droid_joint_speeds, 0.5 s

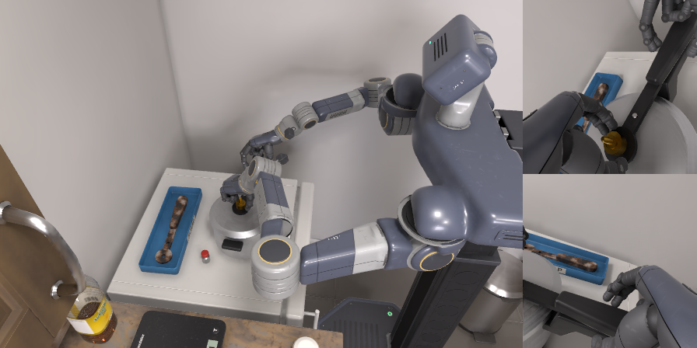R joints 79 70 -98 113 47 -44 56, 502 -231 1004, 19 35 -92, 98 -11 17, 44, tips 15 17 125, 23 76 125, 7 76 125, -10 40 66, -21 39 60. L joints 17 90 -97 90 62 -56 49, 515 -53 1016, 0 0 -100, -82 57 0, 37, tips 16 -21 124, 23 -73 125, 6 -73 126, -10 -40 66, -21 -39 60. Torso joints 637. Base. Camera 312 736 1894, 13 -72 -68, -99 -15 -2

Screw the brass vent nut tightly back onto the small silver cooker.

[0.00, 0.00, 0.00, 0.00, 0.00, 0.00, 0.00, 0.54, 0.000, 0.000, 0.000, 0.000, 0.000, 0.000, 0.000, 0.000, 0.000, 0.000, 0.000, 0.000, 0.000, 0.000, 0.000, -0.64, -0.02, 0.04, -0.37, -0.23, -1.24, 1.79, 0.61, 0.000, 0.000, 0.000, 0.000, 0.000, 0.000, 0.000, 0.000, 0.000, 0.000, 0.000, 0.000, 0.000, 0.000, 0.000, -0.002, 0.000, 0.000, 0.000]
